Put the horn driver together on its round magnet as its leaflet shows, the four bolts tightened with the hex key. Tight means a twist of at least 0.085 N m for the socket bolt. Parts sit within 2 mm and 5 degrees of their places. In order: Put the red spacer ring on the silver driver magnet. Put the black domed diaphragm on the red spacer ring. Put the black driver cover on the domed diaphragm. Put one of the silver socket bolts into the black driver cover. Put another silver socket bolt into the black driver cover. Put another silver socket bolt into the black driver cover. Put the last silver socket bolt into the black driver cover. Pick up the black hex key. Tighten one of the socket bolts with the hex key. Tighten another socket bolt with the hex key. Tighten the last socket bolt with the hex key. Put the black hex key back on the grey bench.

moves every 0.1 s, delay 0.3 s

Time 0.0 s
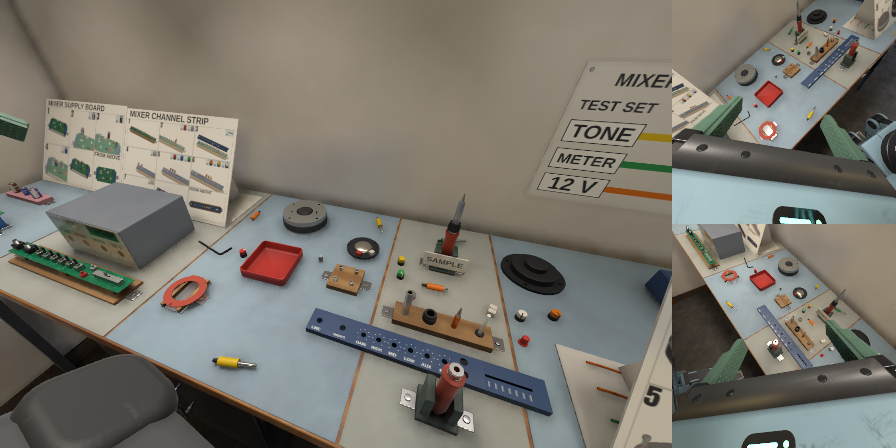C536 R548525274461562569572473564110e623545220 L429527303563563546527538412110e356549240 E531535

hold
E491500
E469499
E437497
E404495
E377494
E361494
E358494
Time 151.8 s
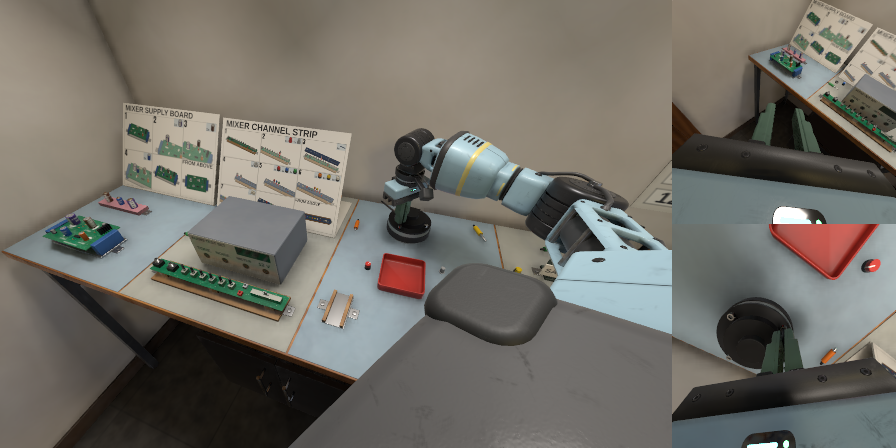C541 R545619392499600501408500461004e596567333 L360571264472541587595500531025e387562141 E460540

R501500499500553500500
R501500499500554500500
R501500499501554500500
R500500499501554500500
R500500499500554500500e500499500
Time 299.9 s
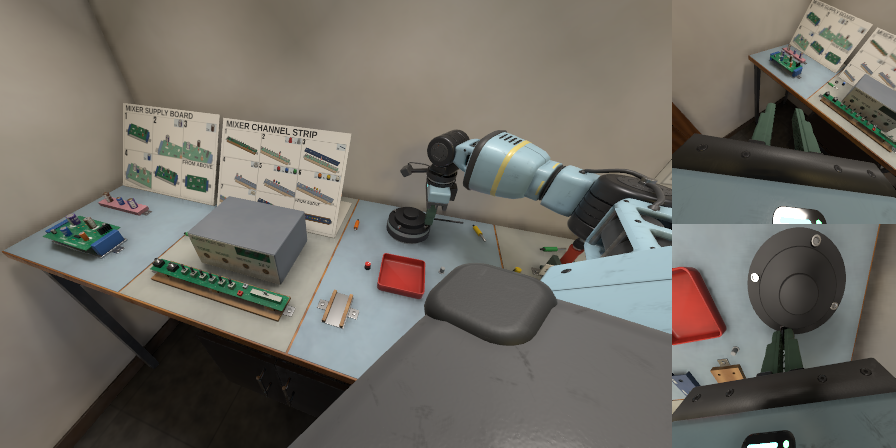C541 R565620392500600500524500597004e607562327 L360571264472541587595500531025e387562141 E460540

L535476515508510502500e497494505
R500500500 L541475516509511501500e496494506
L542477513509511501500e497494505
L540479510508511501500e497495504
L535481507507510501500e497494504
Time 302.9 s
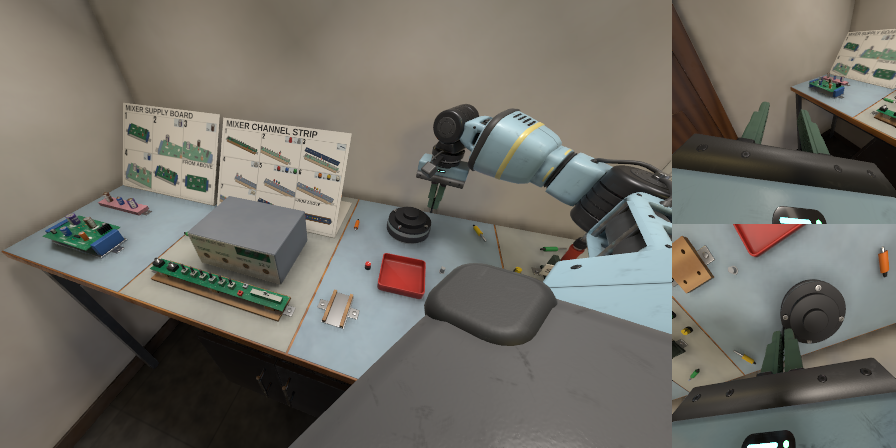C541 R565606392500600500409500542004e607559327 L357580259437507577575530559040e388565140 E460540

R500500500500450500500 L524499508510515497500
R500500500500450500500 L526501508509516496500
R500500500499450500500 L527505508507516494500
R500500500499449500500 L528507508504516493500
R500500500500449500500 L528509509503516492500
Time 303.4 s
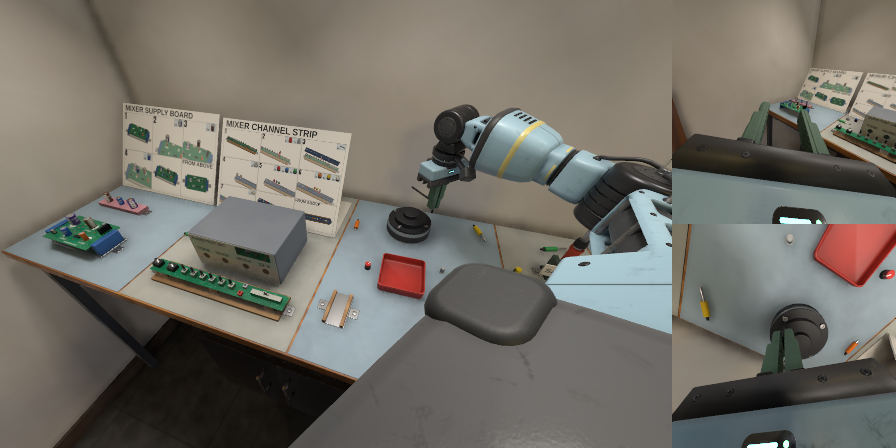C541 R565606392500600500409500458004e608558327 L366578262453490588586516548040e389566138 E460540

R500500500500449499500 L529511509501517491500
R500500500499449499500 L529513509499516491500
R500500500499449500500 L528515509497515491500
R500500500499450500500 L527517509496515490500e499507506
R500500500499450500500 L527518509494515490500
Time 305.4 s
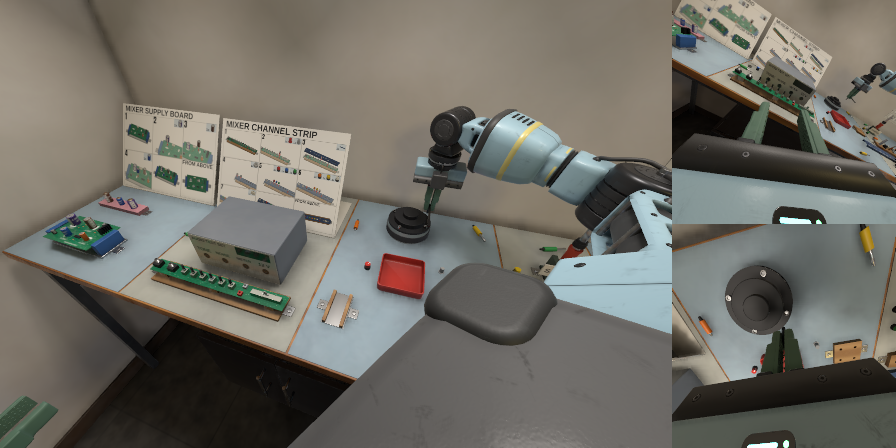C541 R562606390499600502595502470004e608558327 L407600278526508596593471478040e384572152 E460540

R453498474510489507500 L506503515496504502500
R452497473510489508500 L507504519497502501500
R453497474510489508500 L509504521
R452498474510489508500 L508504517
R451497473510489507500e489513508 L506503511
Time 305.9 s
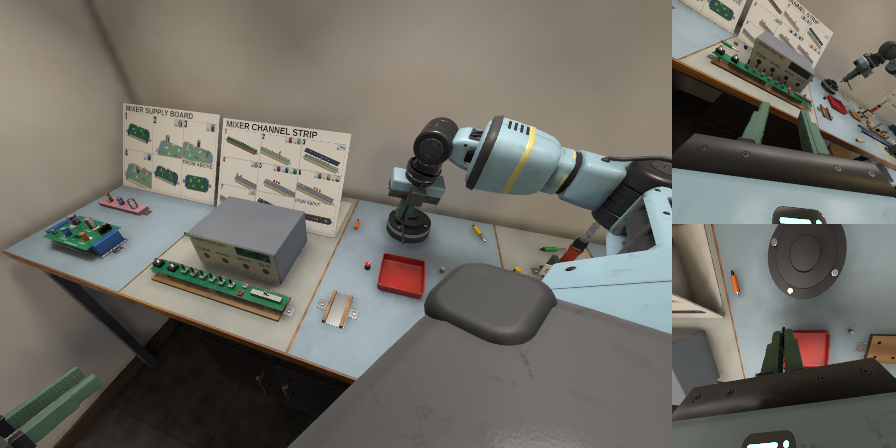C541 R541605378487598516598515487004e611555324 L413604287538520590590469469040e378564167 E460540

R452496473510490507500 L502502505
R452496473510490508500
R452497472510489508500
R452497473511489507500
R451497472511489507500
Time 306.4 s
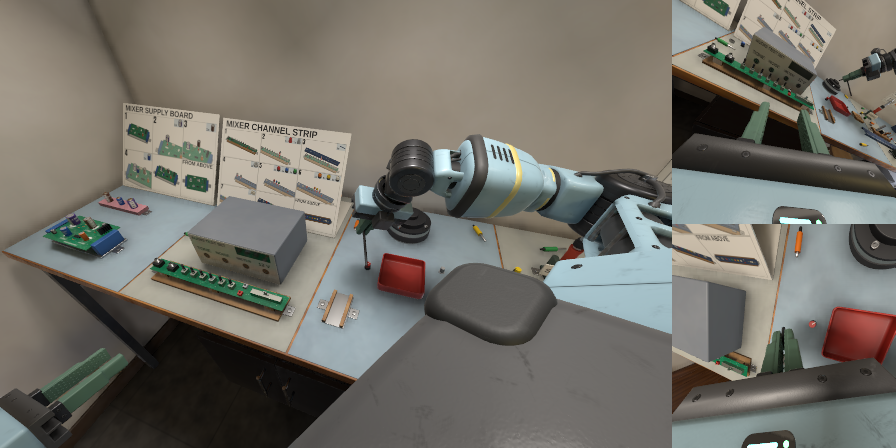C541 R512603362467589532595530513004e606561327 L416606295539522590590468469040e378567175 E460540

R452497472510490507500
R453496473510490507500
R453496472510489507500
R453496472510489507500
R452496471510490508500
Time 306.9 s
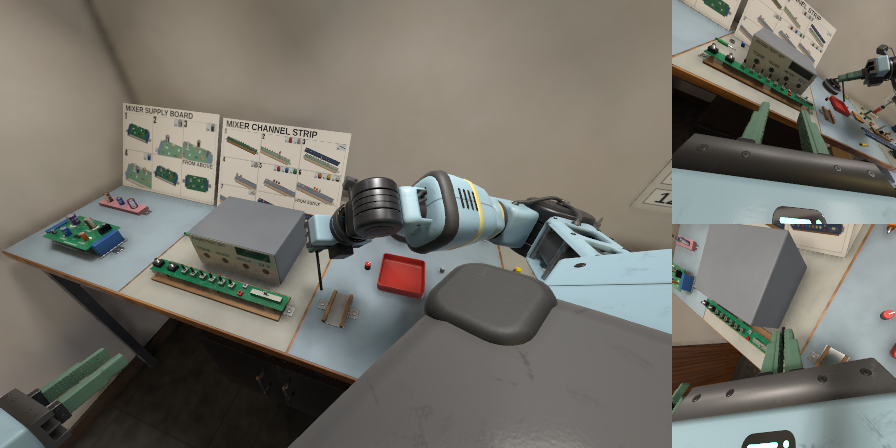C541 R485601346449576540585537538004e591576333 L416606295539522590590468469040e378567175 E460540

R452496471510490508500
R453496471511489507500
R453496471511489507500
R453496471510489507500
R453496471510489507500
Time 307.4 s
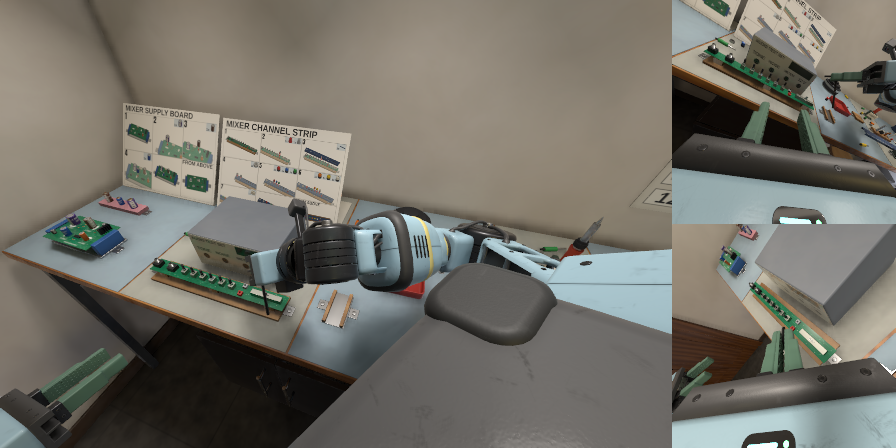C541 R459599330431560541569537562004e568590334 L416606295539522590590468469040e378567175 E460540

R453496470510489507500
R453496469510490507500
R455497472510490507500
R459500480508492506500
R465503490505494504500
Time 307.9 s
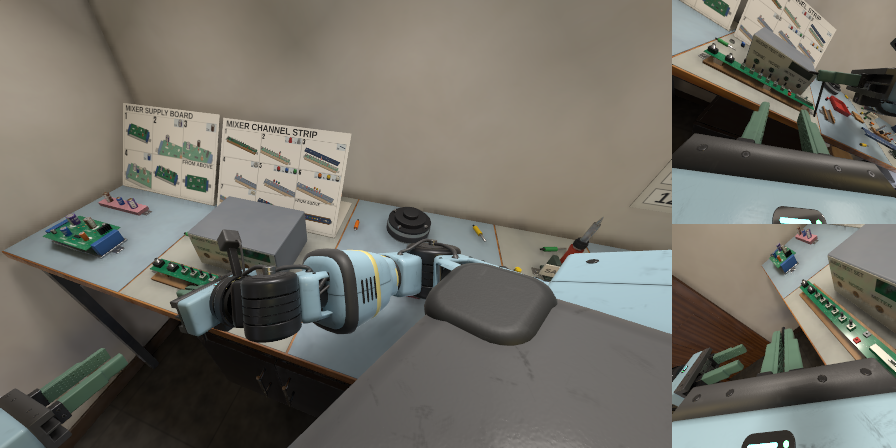C541 R433596314417542536550531581004e546598330 L416606295539522590590468469040e377567175 E460540

R474505499
R484505504
R493503503
hold
hold
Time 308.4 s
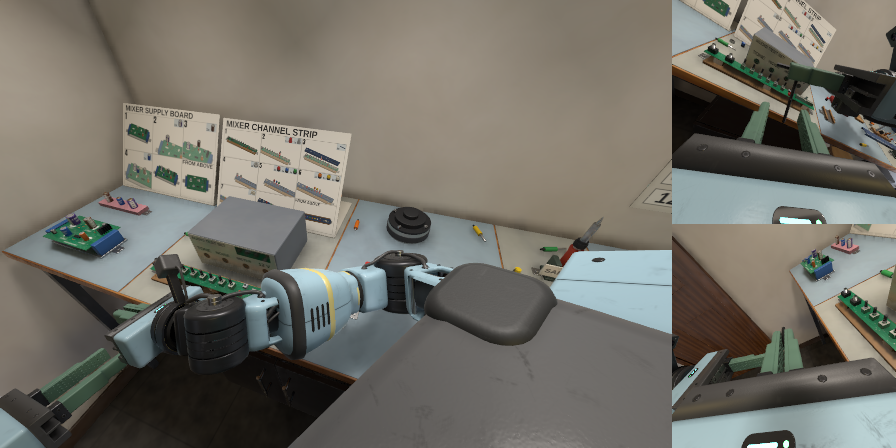C541 R415597307410532530539525589004e531599325 L416606295539522590590468469040e378567175 E460540

R500500501 L503501507501501501482
R500500501 L506503514501501502500
L507504516501501502500
L506504515501500502500
L505502512
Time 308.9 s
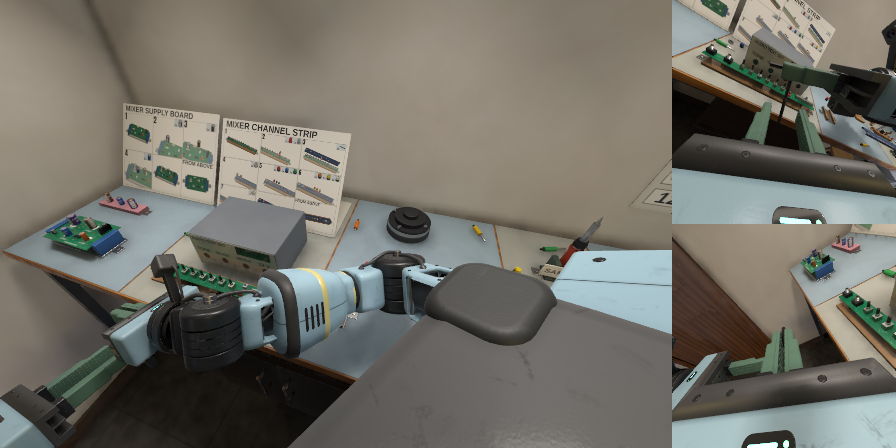C541 R413598308410532530539525589004e530599325 L417606297539521589590470468028e378568177 E460540

L504502509
L503501505
L501501502
hold
hold
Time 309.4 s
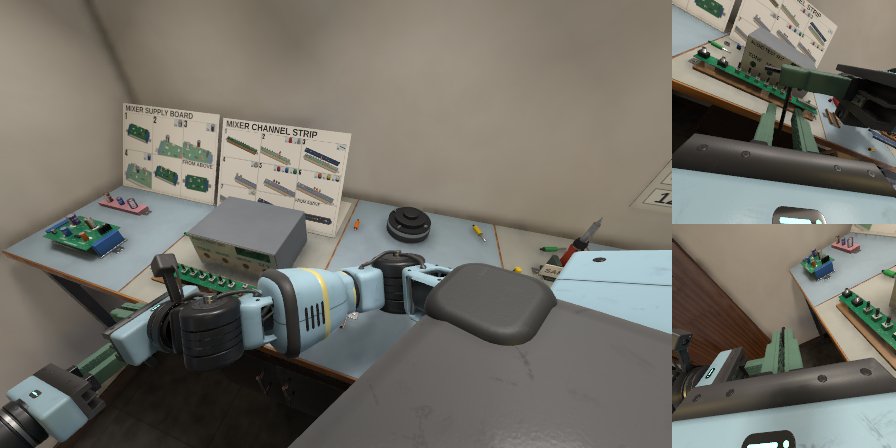C541 R413597308410532530539525589004e530599324 L420608304539521590590472467022e379572183 E460540

L500500500500500500478
hold
hold
hold
hold
hold
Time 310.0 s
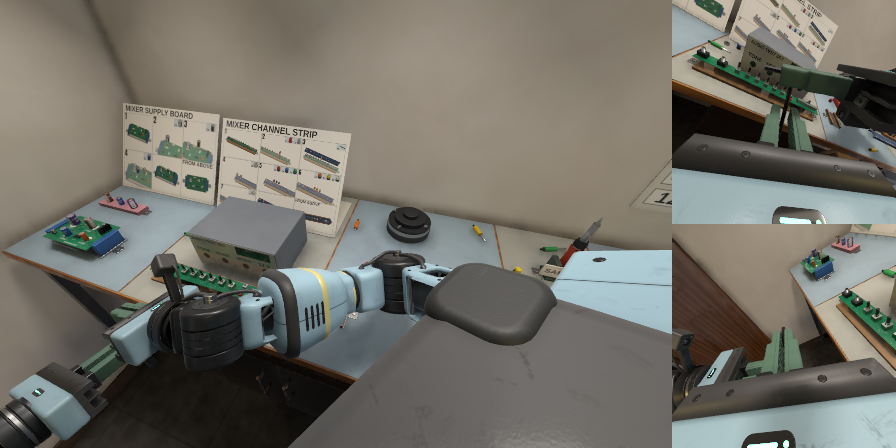C541 R413598308410532530539525589004e530599324 L420608304539521590590472467006e379573184 E460540

E508500
E529500
E560500
E593500
E621500
E638500
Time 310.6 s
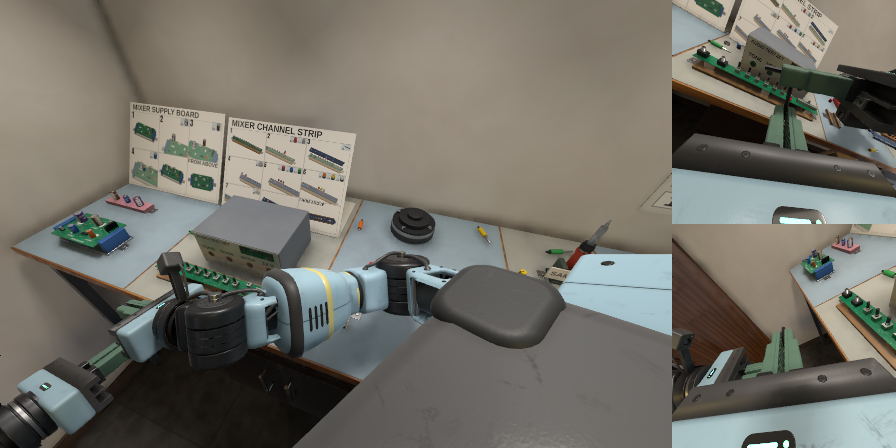C541 R414597309411531532540525588004e532599324 L421608305540521589590471466004e378573186 E461540

E642500
E632500
E610500
E578500
hold
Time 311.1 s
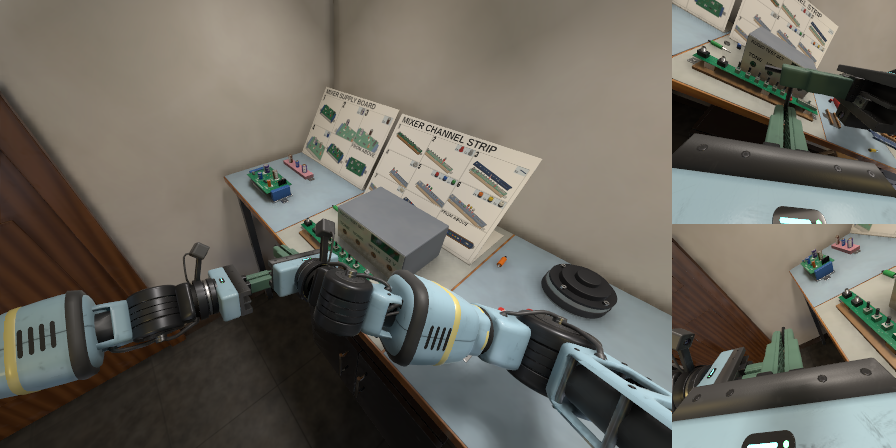C541 R480597345448531579585525546004e583599286 L484608338586521547551471419004e377573269 E498540

hold
hold
R500500500499500500500
hold
hold
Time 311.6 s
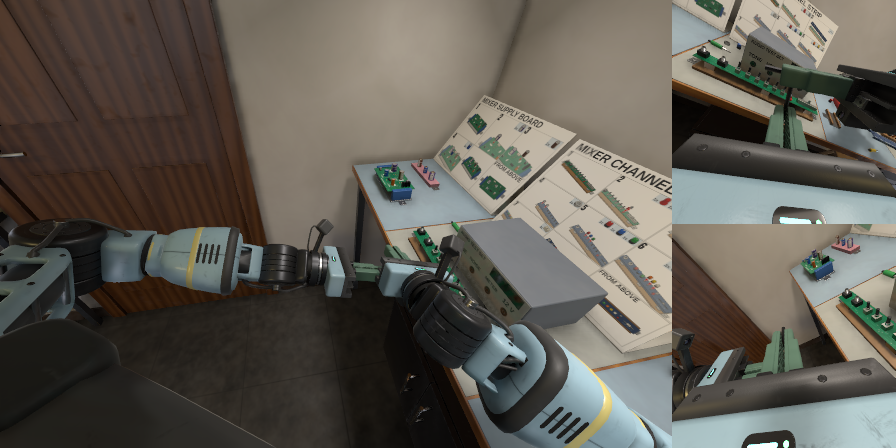C541 R528597344484531594596525508004e599599249 L529608336597521508514471405004e403573315 E522540

hold
R500500500500500500521
hold
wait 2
R501499496
R502496488
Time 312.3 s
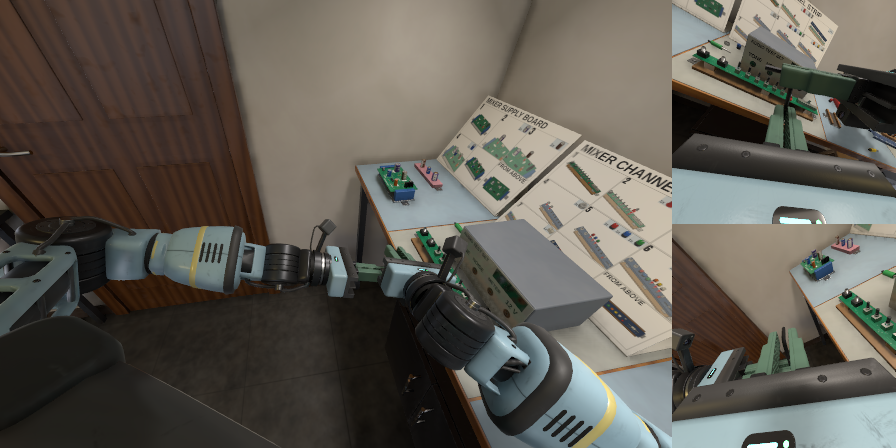C541 R529597344485531594597525507021e599599248 L529608336597521508514472405004e404573316 E522540

R505491479
R511483473
R518476473499500499500 L497500499500500499500
R526468479499500497500 L489500497498500496500
R532464484499501497500 L478501494497499492500
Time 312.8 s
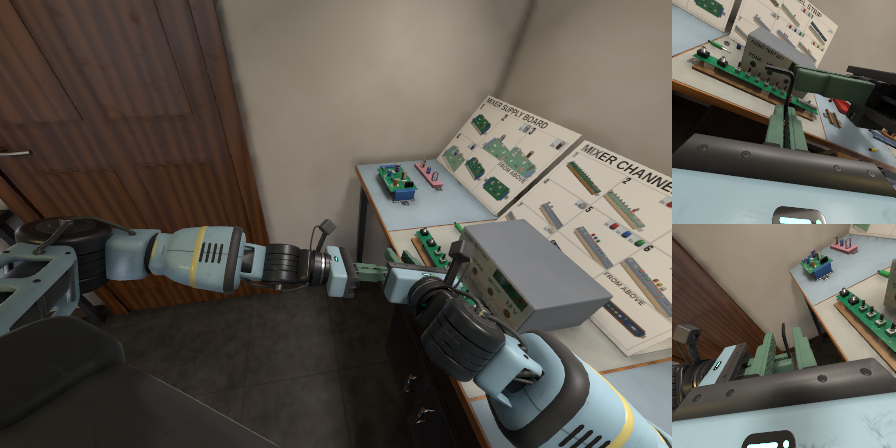C541 R530595339485532594597525507025e601599246 L529608336597521508514472405004e404572316 E522540

R534463486499501497500 L467501492496498489500
R535465485499501497500 L459501490495497487500
R537466484499501497500 L454501488494494487500
R539469483499501496500 L452502489494491488500e464505465
R542473482499501496500 L453502492493488490500e467499467
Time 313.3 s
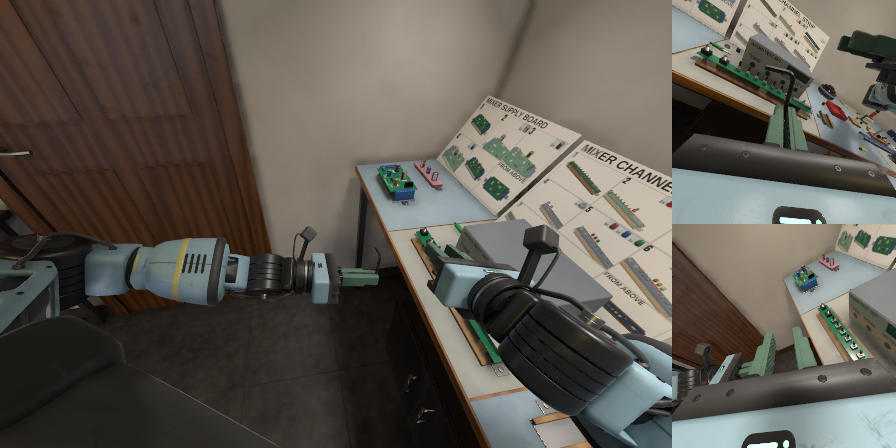C541 R543581328487534593597522506025e615588240 L522608334599514508512468406004e395577309 E522540

R543476482499500496500 L457503496493485493500e472495470
R543479482499500496500 L464505500493484497500
R544478481499501496500 L469506505492484500500
R545480481499501497500 L472509507492485503500
R545481481499501496500 L475511508492485506500
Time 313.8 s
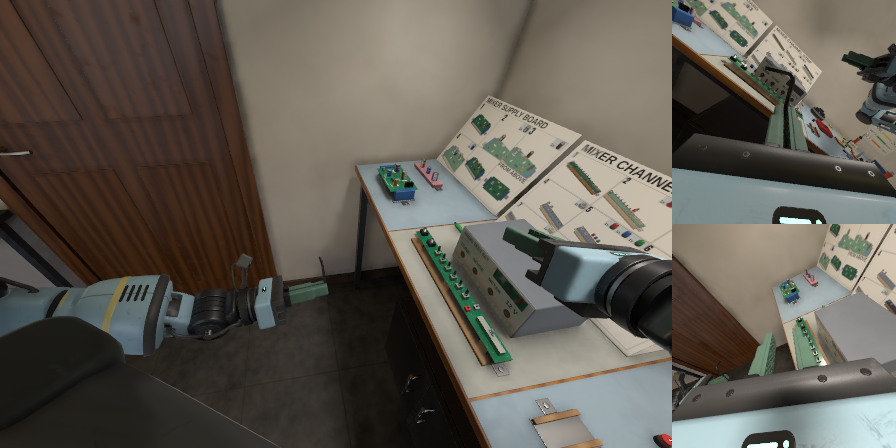C541 R567563317491537593599515504025e631573225 L495609329596494527521452415004e377578292 E522540

R546484480498501496500 L478513508491486508500
R547488480498501496500 L479513509491488509500
R548496480499501496500 L480512509491489511500
R546503480499501496500 L482510509491491513500
R540506482499501496500 L485506510492493513500
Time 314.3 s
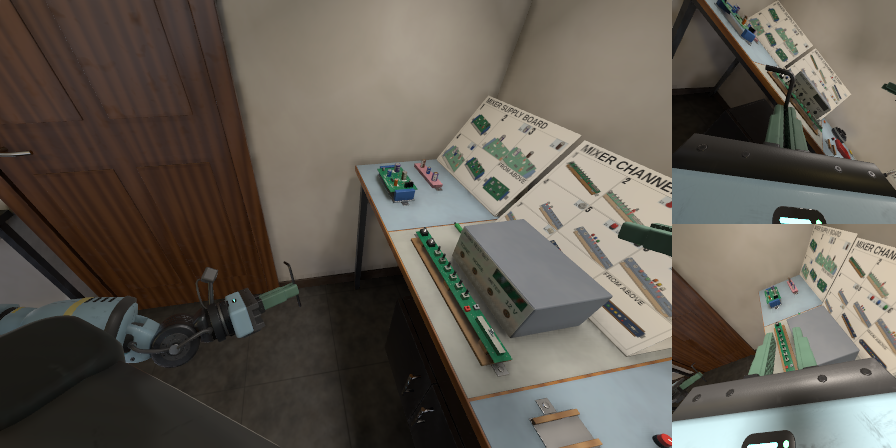C541 R592552307495539592600508502025e639559199 L480615332584507553548443433004e369572284 E522540

R532506486499501497500 L486501511494496512500
R524506490499501498500 L488494513495498512500
R515504494 L490486516497499511500
R507502497499500499500 L491478518499500510500
L493470520502502510500
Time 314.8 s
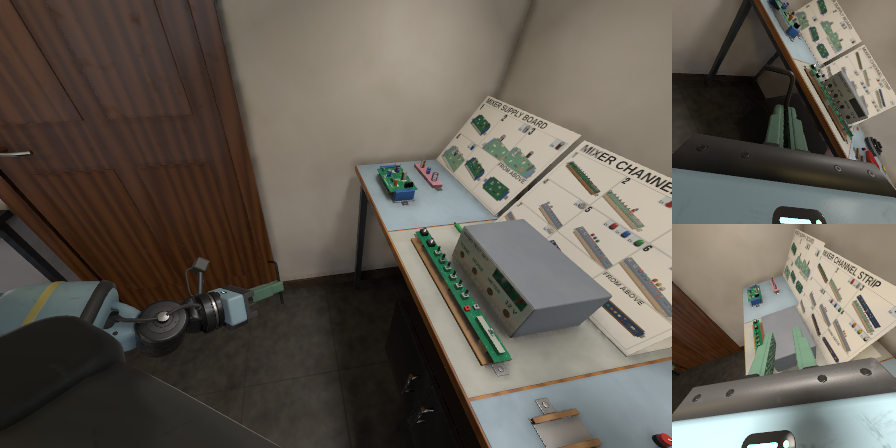C541 R615553297499540591600501500025e636549175 L471618338571533562569448449004e367564283 E522540

L493462522504503509500
L493456522506503508500
L494452520507503508500
R500500500 L494451518508504508500
L495451515509504507500
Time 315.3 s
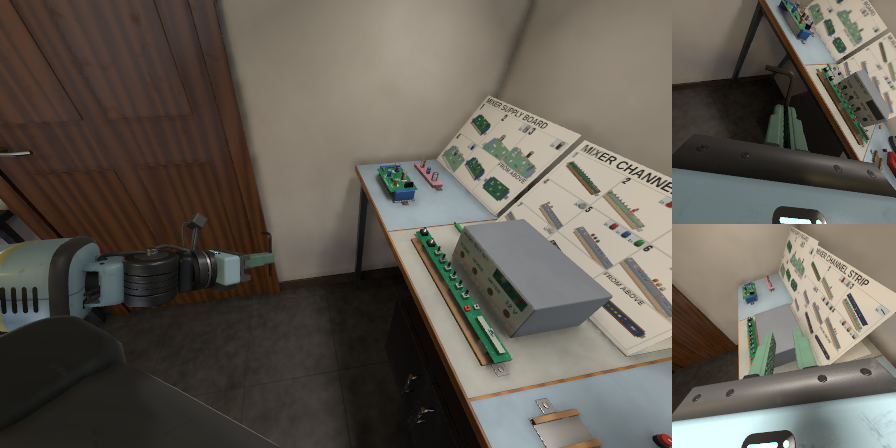C541 R619554295500542591600500500025e635547171 L466605348564546561577463448004e365554282 E522540

L495449513509504506500
L495449510509505506500
L496450506509505506500
L497458503508504505500
L498466501507503503500
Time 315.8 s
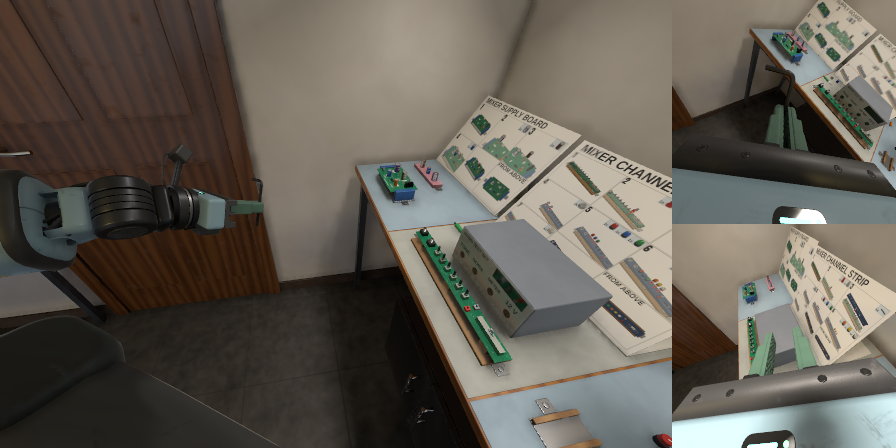C541 R619554295500542591600500500025e635547171 L463578357562545564577482438004e364549280 E522540

L498474500505503502500
L499481500504502502500
L500491500
hold
hold
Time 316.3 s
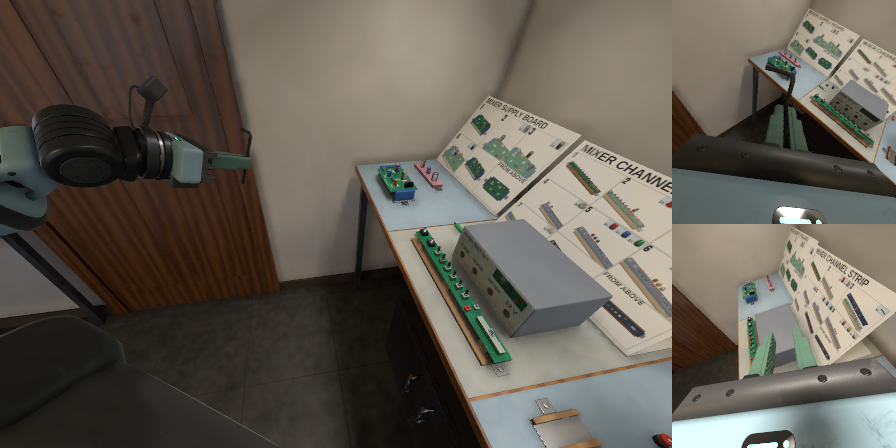C541 R619554295500542591600500500025e635547171 L461556359563541566572498431004e364547280 E522540

hold
B498499494
B495497482
L500500499 B491494467
B487492454
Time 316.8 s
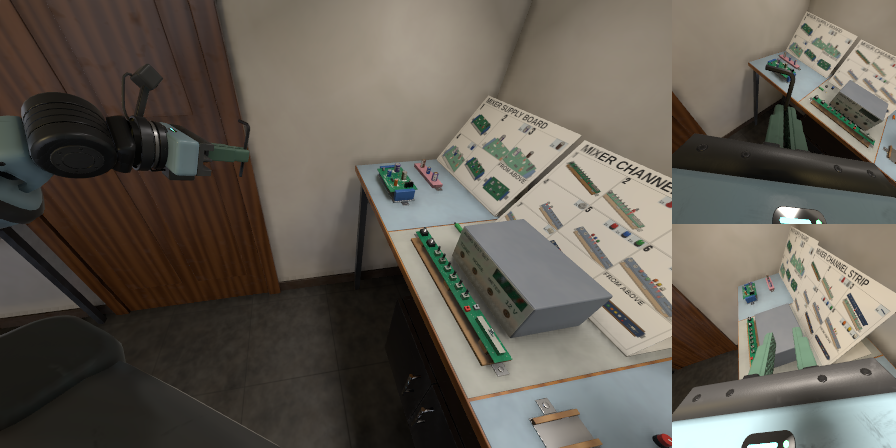C541 R619554295500542591600500500025e635547171 L461554359563540566572500431004e364547280 E522540

B484491444
B482489436
B480489431
B480489428
B480489430
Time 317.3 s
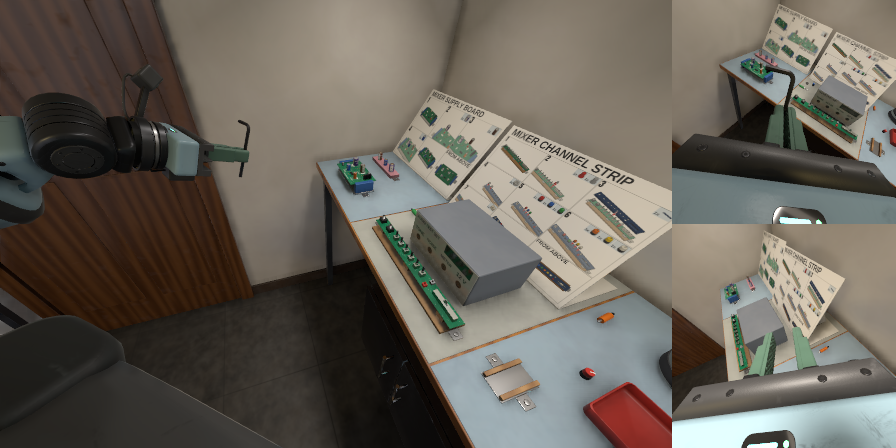C541 R619554295500542591600500500025e636547176 L461554359563541566572500431004e362547278 E522540

B482489435
B484490443
B487492452
B490495465
B494497479
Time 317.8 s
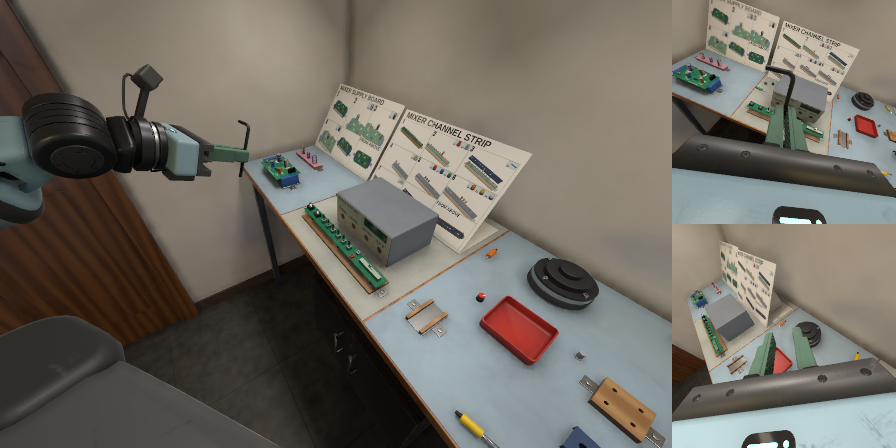C541 R619554295500541591600500500025e636547176 L461554359563541566572500431004e362547278 E522540

B498498491
B500497490
B499493478
B498488462
B497483449
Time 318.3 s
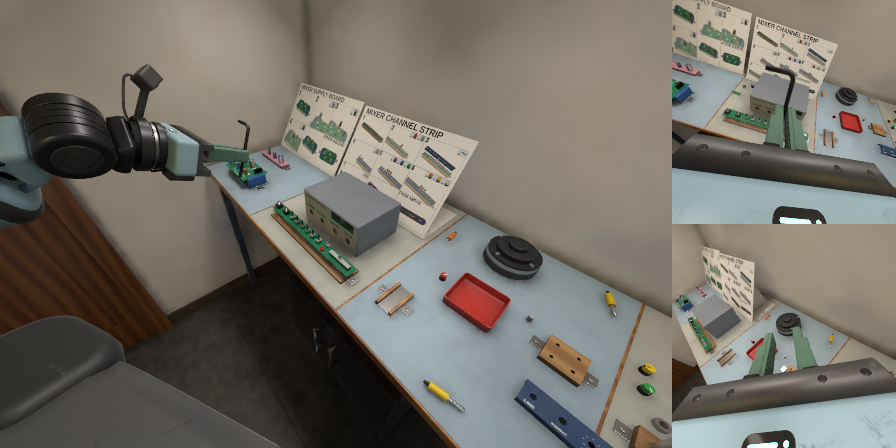C541 R619554295500541591600500500025e636547172 L461554359563540566572500431004e364547280 E522540

B496480440
B495479433
R500500500 B495478429
B495478428
B496479433
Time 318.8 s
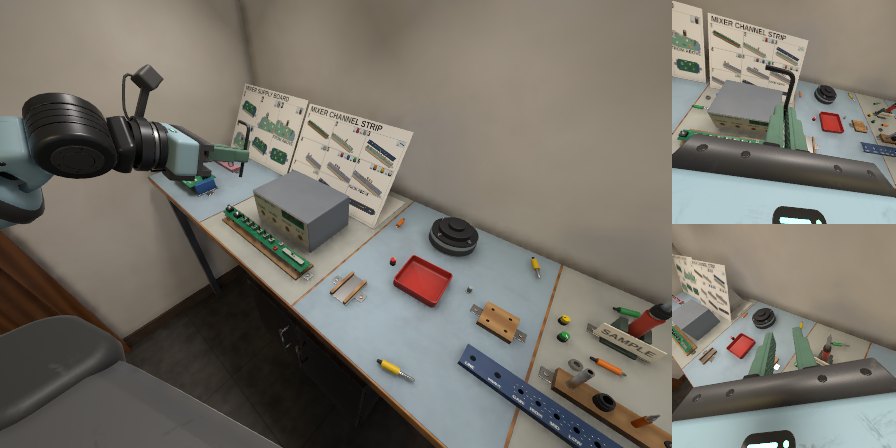C541 R619554295500542591600500500025e635547175 L461554359563541566572500431004e361547277 E522540

B496481439
B496483447
B497487458
B499491472
B500496486
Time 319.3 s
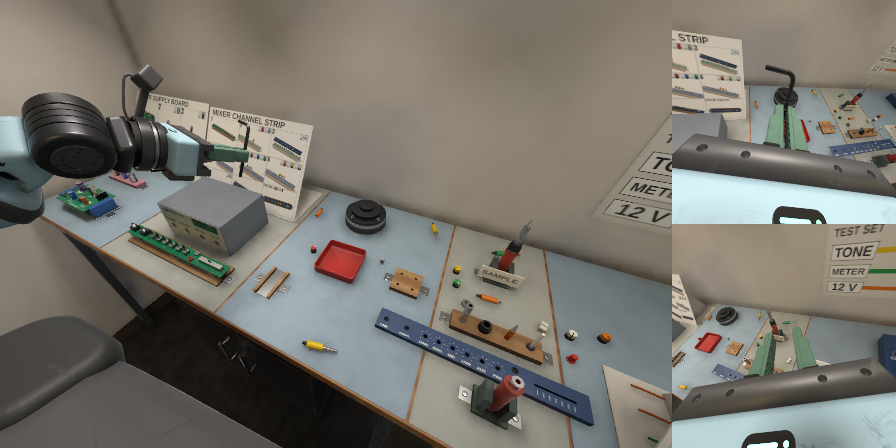C541 R619554295500541591600500500025e635547171 L461554359563541566572500431004e363547280 E522540

hold
hold
hold
hold
hold
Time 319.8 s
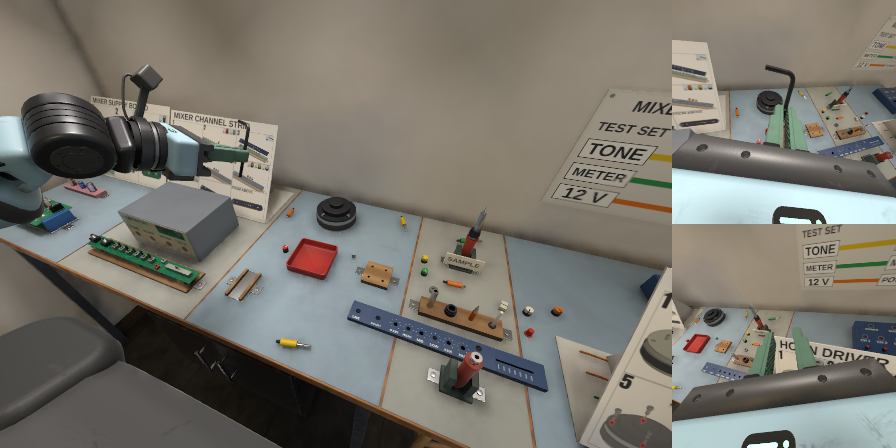C541 R619554295500542591600500500025e635547171 L461554359563541566572500431004e363547280 E522540

hold
hold
L498503503497498501500
L496506506494497502500
L494509509492495503500
L492512511490494504500
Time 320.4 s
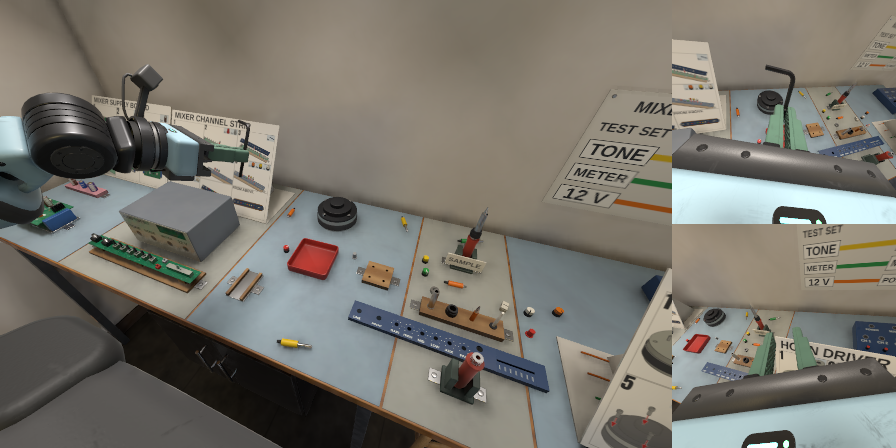C541 R619554295500542591600500500025e635547171 L461554359563541566572500431004e364547280 E522540

L491514513487492505500
L490515514486491505500
L490516514486492506500
L489517514486492506500
L489519514486491506500
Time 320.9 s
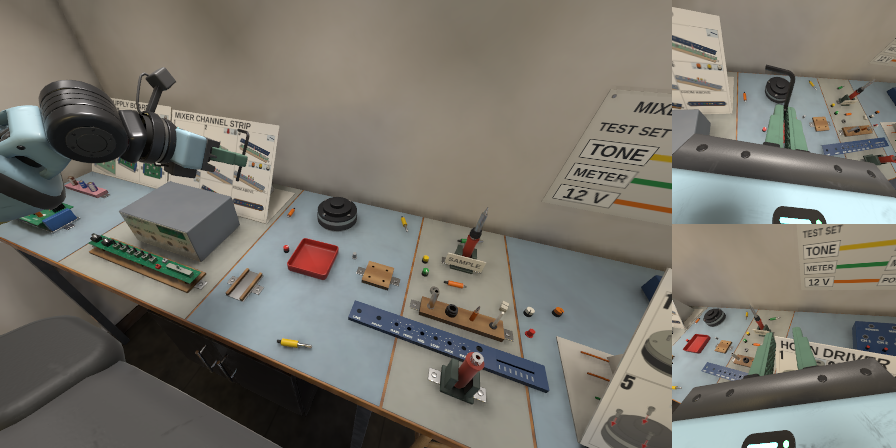C541 R619554295500542591600500500025e635547171 L458559364554556563579493439004e367551287 E522540

L490522513486491505500
L490525512486492505500
L490527512486492506500
L490530513486491506500
L490532513486491505500
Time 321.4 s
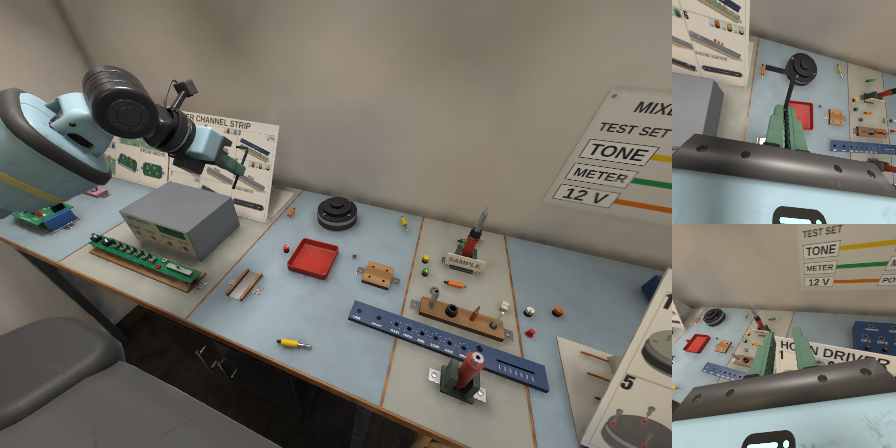C541 R619554295500542591600500500025e635547171 L452569372537576553589487455004e376557298 E522540

L489536512486492505500
L489538512486492506500
L490541512486492506500
L490542512487492506500
L490543511487491506500e522508514
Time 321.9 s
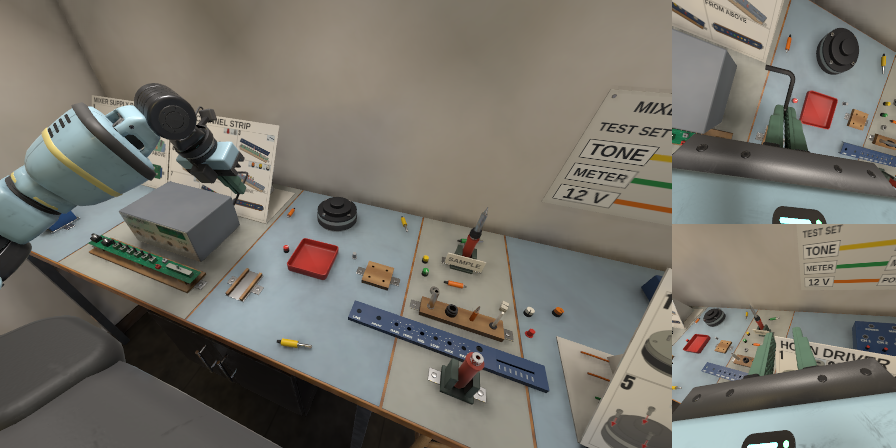C541 R619554295500542591600500500025e635547171 L446587379522591534596487474004e385562306 E522540

L490542511487491505500e524507514
L491537510488493504500
L493531508490494504500
L495522506493495504500
L496515504496493502500
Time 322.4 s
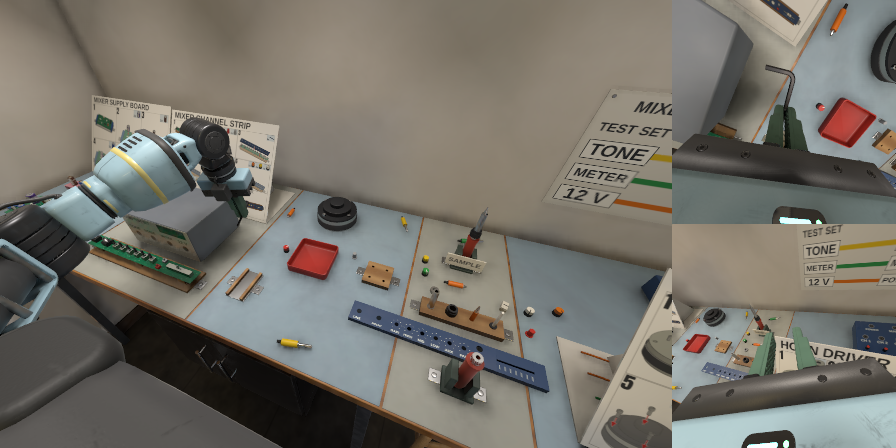C541 R619554295500542591600500500025e635547171 L441610385509599511599492492004e397567314 E522540

L498507502497476501500
L499502501498457501500
L500500501499449501500
L500500500499448501500
L500500500499447501500
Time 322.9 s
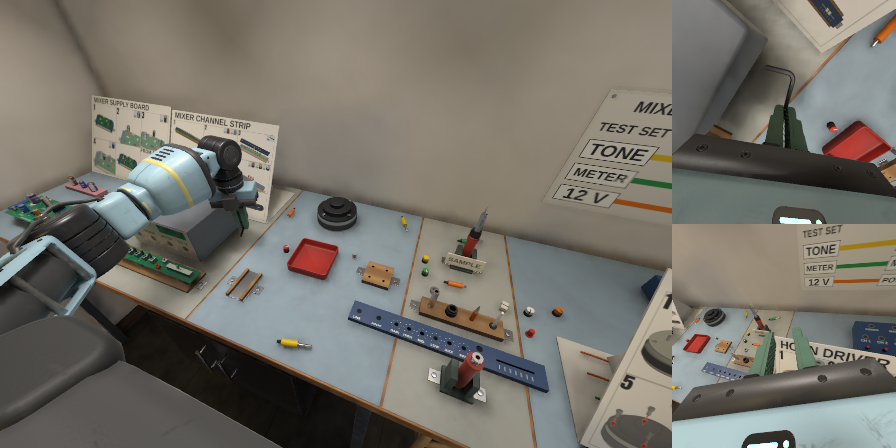C541 R619554295500542591600500500025e635547171 L438621388503600498599497515004e406570318 E522540

L500500500499447501500e500501500
L500500500499446501500
L500499500499447501500
L501500499498447501500
L501500500498446501500
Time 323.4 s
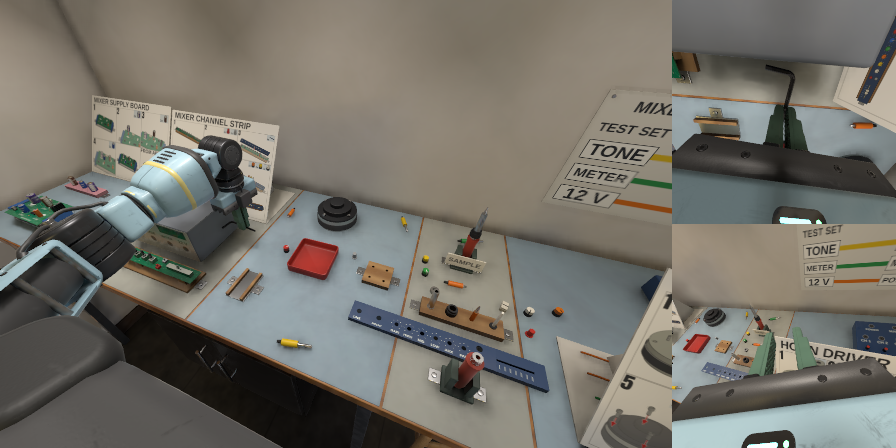C541 R619554295500542591600500500025e635547171 L438621388503600499541500591004e407572318 E522540

L500501500499446501500
L500500500499447501500
L500500500499447501500e500501500
L500500500499447501500
L500500500499447500500
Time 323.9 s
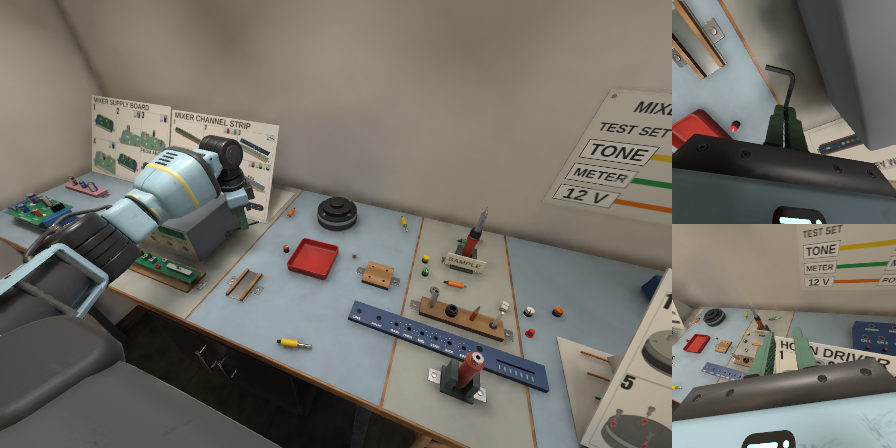C541 R619554295500542591600500500025e635547171 L438621388503600499444503583004e409574317 E522540

L500500500499446500500
L500500500499446501500
L500500500499446501500
L501500500498447501500
L500500500498451501500
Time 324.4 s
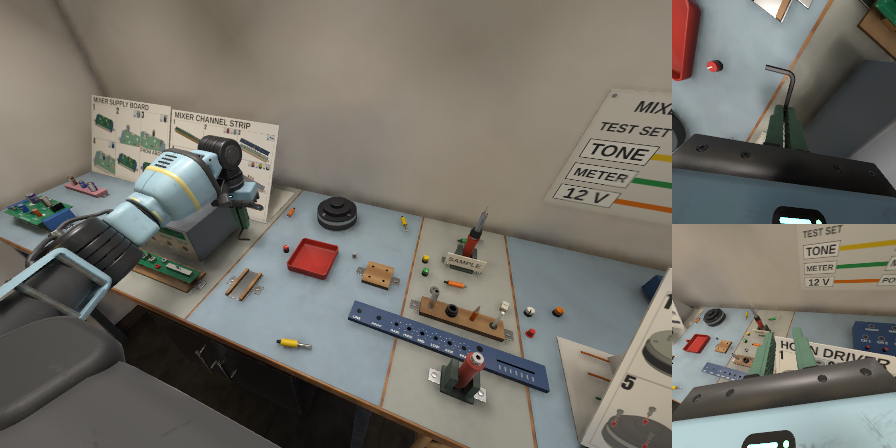C541 R619553295500542591600500500025e635547171 L438621388503600499400503497004e409576317 E522540

L500500500499469501500
L500500500500489500500
hold
L500500500500500500500
L500501500
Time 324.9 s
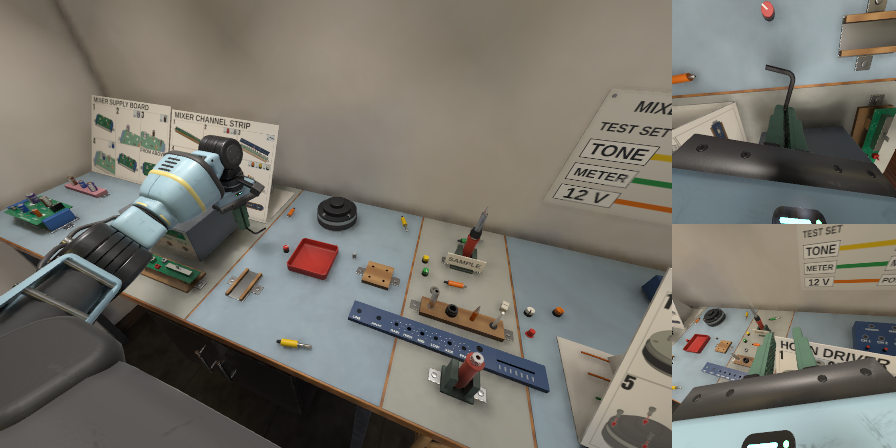C541 R619554295500542591600500500025e635547171 L438621388503600498438500421004e412579317 E522540

L503508499
L506515499
L508520499501500500500e502506498
L509521499
L506519499
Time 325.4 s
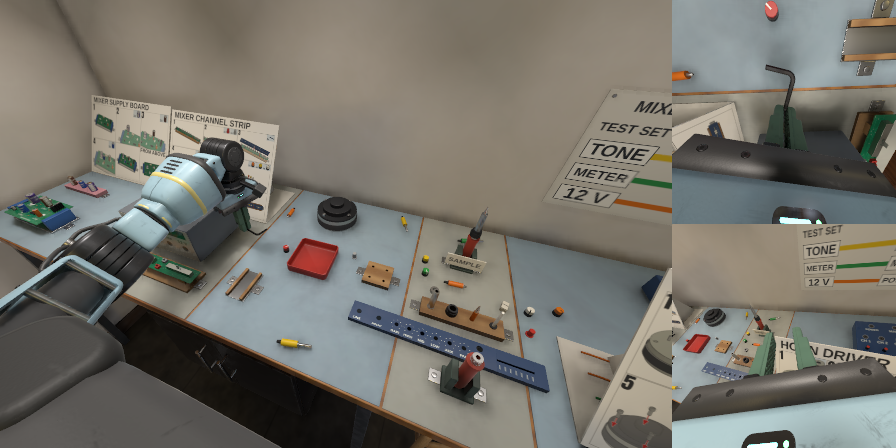C541 R619554295500542591600500500025e635547171 L438622388503600498440500420004e412579317 E522540

L503515500
L501511500
L501510500
L500508500
L500506500
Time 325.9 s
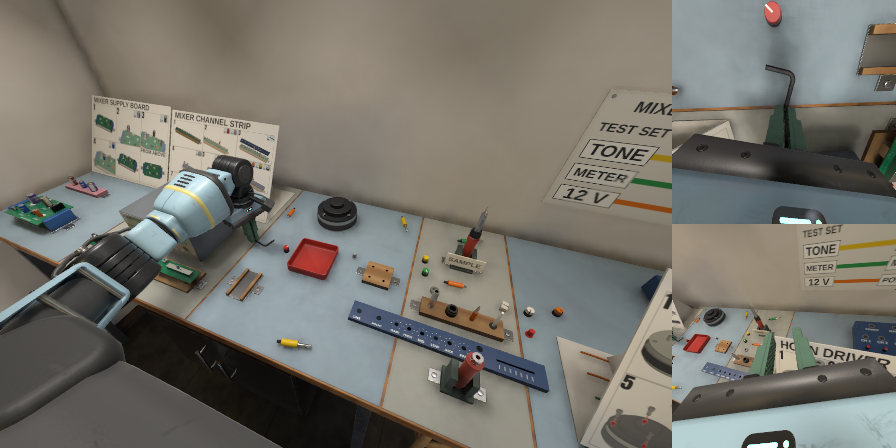C541 R619554295500542591600500500025e635547171 L442633388503600499440501420004e414583316 E522540

hold
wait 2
L501501500
L501500500500500500516
hold
L500500500
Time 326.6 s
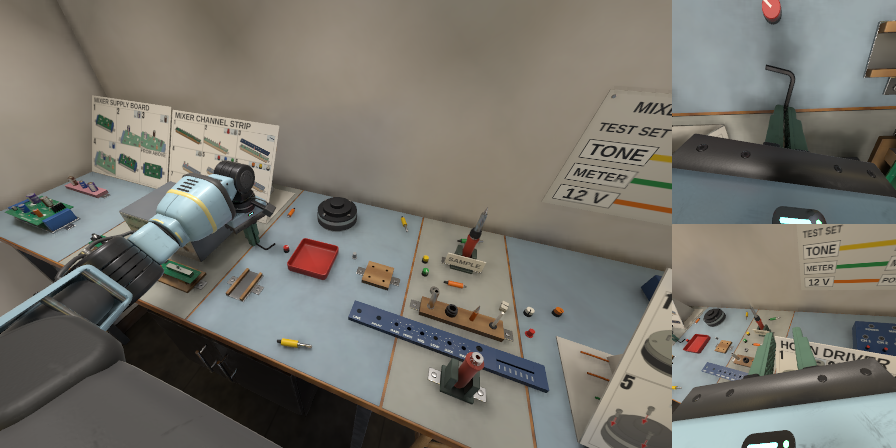C541 R619554295500542591600500500025e635548171 L442636388503600499440501420004e415584316 E522540

hold
L500499500
L500492500
L500483500
L500476500
L499471500
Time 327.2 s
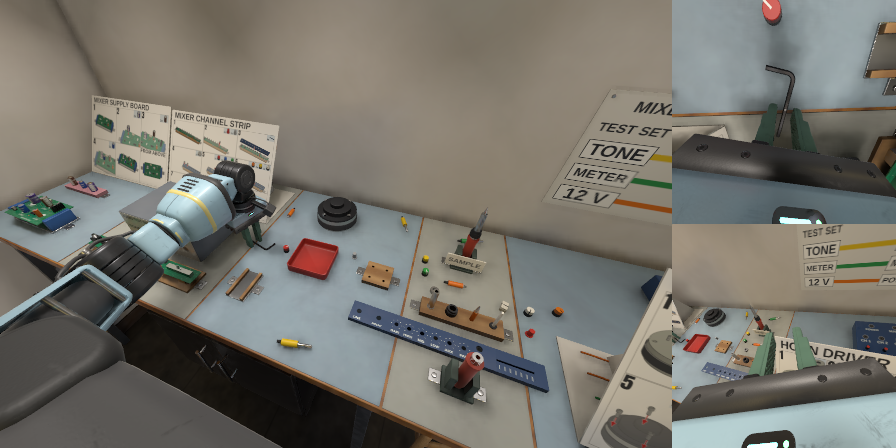C541 R619554295500542591600500500025e635547171 L442636388503600499440501420020e415584316 E522540

L499465500
L499463500
L500466500
L500471500
L500478501
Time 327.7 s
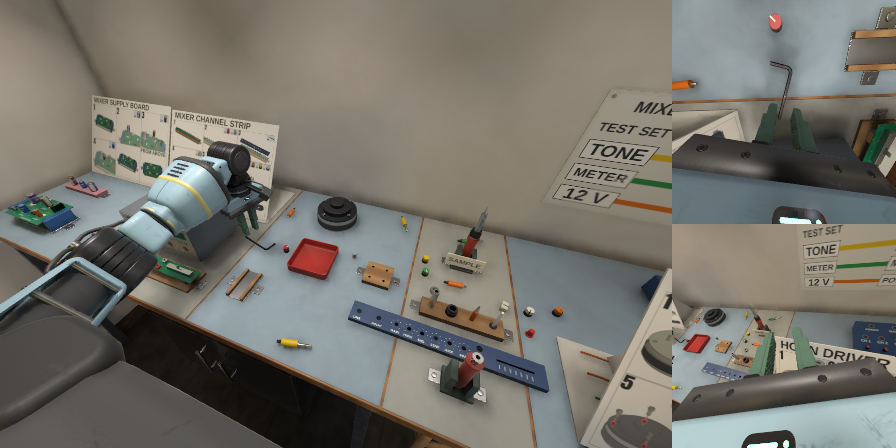C541 R619554295500542591600500500025e635547171 L442622388503600499440501420020e413580317 E522540

L500485501
L500493500
hold
hold
hold
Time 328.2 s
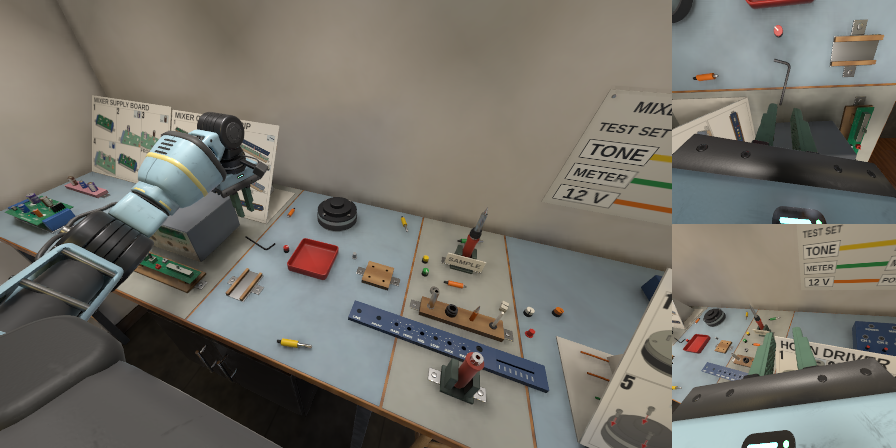C541 R619554295500542591600500500025e635547171 L442608388503600499440501420020e413574319 E522540

hold
hold
hold
hold
hold
